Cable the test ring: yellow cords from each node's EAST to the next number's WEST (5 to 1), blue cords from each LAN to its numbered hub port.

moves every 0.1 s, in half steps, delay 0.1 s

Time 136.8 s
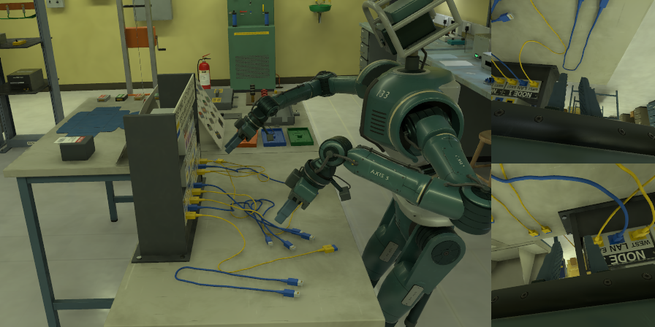C522 R477662688430571495507500400035e574615739 L517646522445582515474500403019e612621481

B499463500
B499464501
B499465501
B499467501
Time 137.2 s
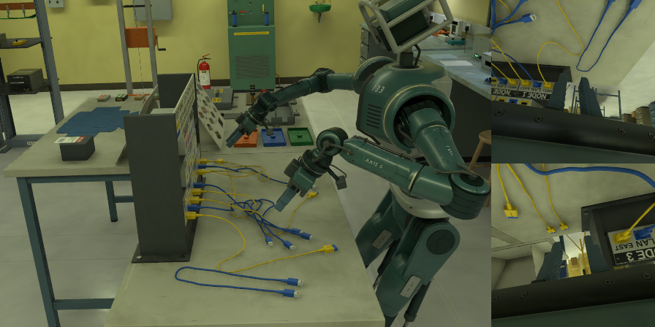C522 R477662703430571495507499400035e574615754 L517646538445582515475500403019e612621496

B499470500
B499475500
B499479500
B499484501
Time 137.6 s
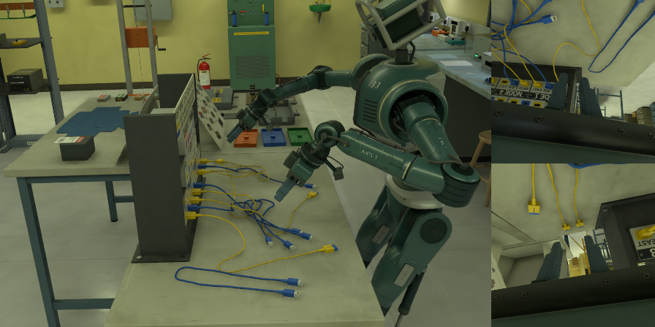C522 R478662716430571495507499400035e574615767 L518646551445582515475500403019e612621509

B500490500
B500495500
hold
hold
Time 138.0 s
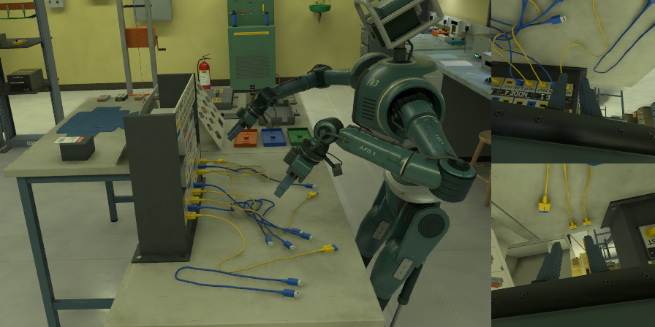C522 R478662721430571495507499400035e574615772 L518646556445582514475500403019e613621514

hold
hold
R490508501
R476516502
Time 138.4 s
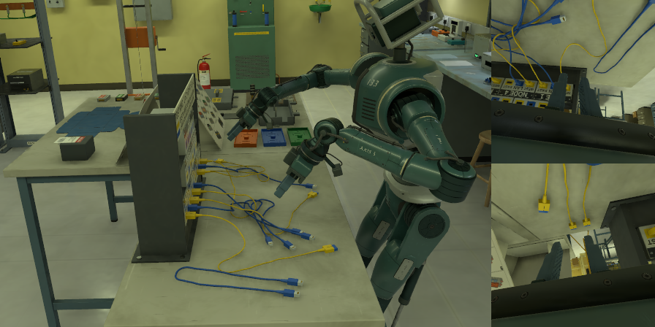C522 R478662721430571495507499400035e574615772 L518646555445582515475500403019e613621514

R452530502
R426540502
R404550500
R390554501
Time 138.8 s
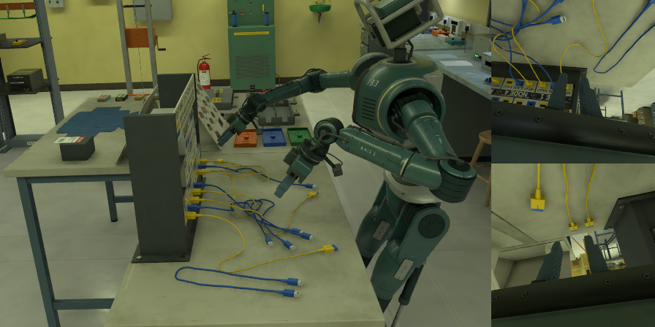C522 R465669721430571494507499400035e568619767 L518646556445582515475500403019e613621514

R394552501502500502500e430522428
R409544503
R434528501
R458516501
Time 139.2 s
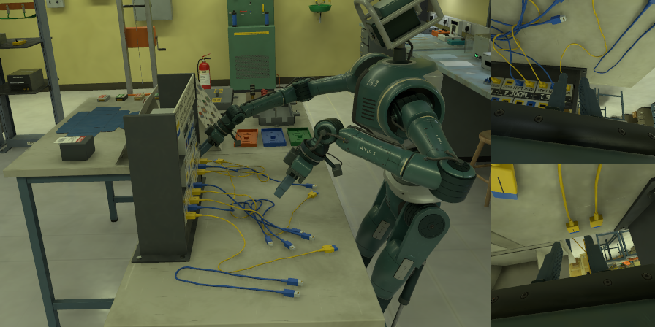C522 R445679721430571495507500400035e553624752 L518646555445582515475500403019e613621514

R480506500
hold
hold
hold
R494506502500500500496
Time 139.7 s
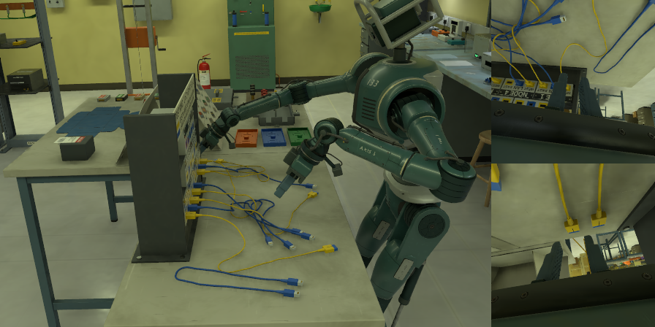C522 R441681721429570495507500400035e550625747 L518646556445582515475500403019e613621514

R486514501
R478526496
R474532496
R478534498
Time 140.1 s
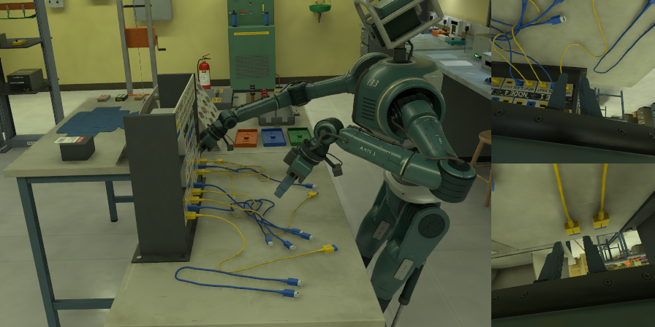C522 R438684721429571495507500400031e548626743 L518646556445582515475500403019e613621514

R484530499
R492520499
R496510500500500500500
R498504502
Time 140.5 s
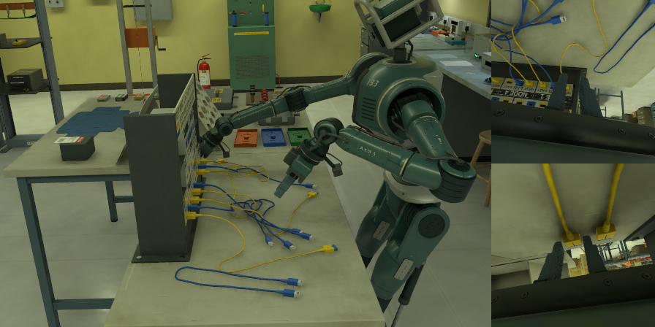C522 R435690720429571495507500400031e545629735 L518646556445582515475500403019e613621514

hold
hold
hold
R500500500500500500469
hold
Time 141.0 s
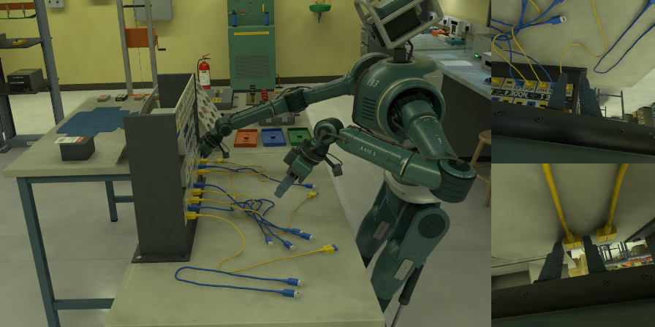C522 R434690720429571495507500400031e544630735 L518646556445582515475500403019e613621514

hold
hold
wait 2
R500492498
R500482498
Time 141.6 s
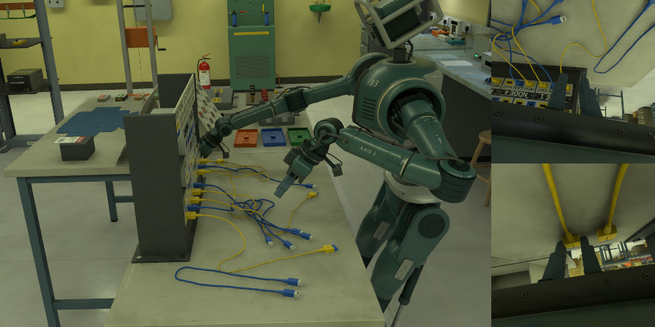C522 R434690720429571495507500400023e544630735 L518646556445582515475500403019e613621514

R500460500
R500440500
R502418502e503458534
R508406501e505452539
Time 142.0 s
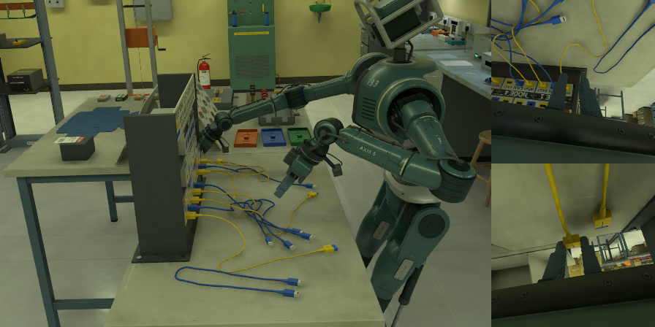C522 R434683720429571495507500400023e545626738 L518646556445582515475500403019e613621514

R528410498e518456552
R550426498
R580454501
R604476498
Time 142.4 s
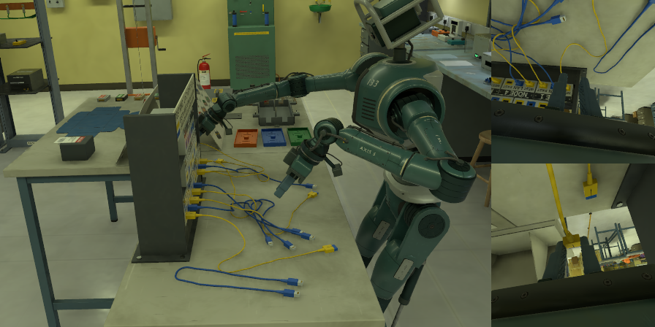C522 R440664720429571495507500400023e549617749 L518646555445582515475500403019e613621514

R621492498
R623500492
R608504477e559492545
R588506455
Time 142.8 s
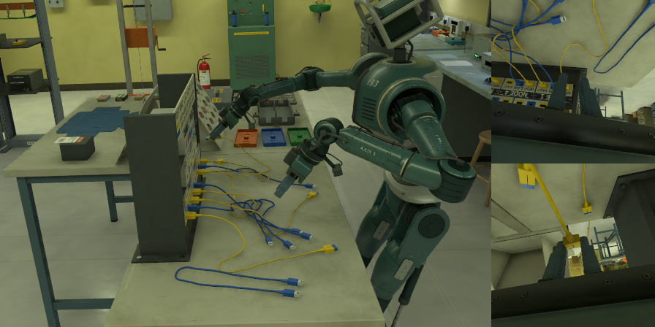C522 R464660720429570495507500400023e565616766 L518646556445582515475500403019e613621514

R556506426500502498500
R528508400
R508506380500502498500
R500506374500502498500e423518430
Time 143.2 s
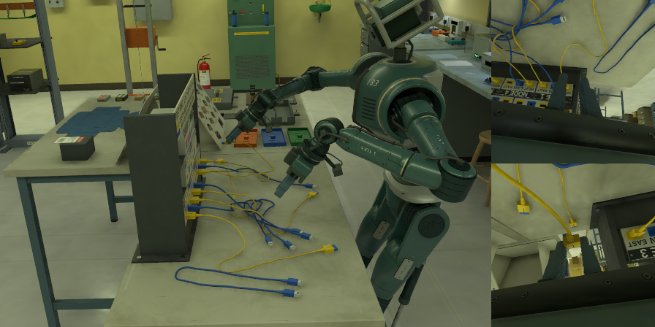C522 R477661706429571496506500400023e565617766 L518646556445582515475500403019e613621514

R496504371500502500500e422516417
R494504371500502500500e427518408
R495504369500504500500e432518396
R495504369e441514391
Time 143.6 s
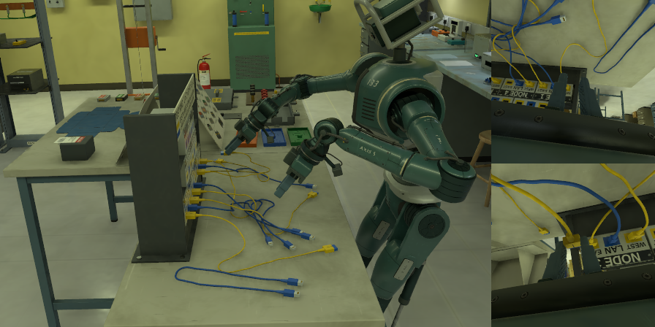C522 R477662679430571497504500400023e549621748 L518646556445582515475500403019e613621514

R494502371500502500500e449510385
R494504373500502500500e459510382
R491504383500502500500e471506389
R484506396500502500500e481502394
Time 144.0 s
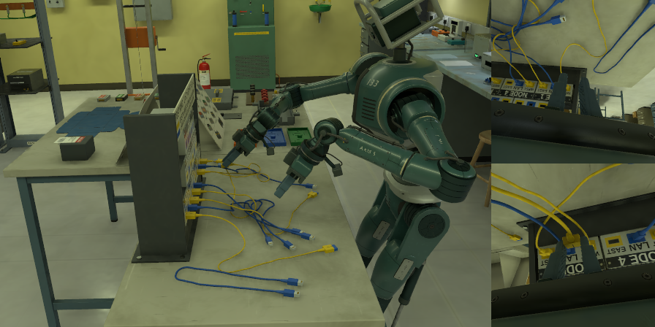C522 R476663652430571499502500400023e539624724 L518647556445582515475500403019e613621514

R470508423
R460510451
R452510478
R452510494
